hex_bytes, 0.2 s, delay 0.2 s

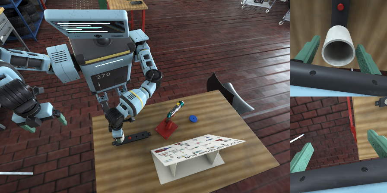R -383 539 263, -1 100 1, 96 0 29, 110. L -128 793 337, -1 100 -1, 15 0 -99, 73. Base. Camera 907, 3 78 62, 100 -3 0

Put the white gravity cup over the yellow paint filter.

800800800800800800000800800800800800800B43800800800
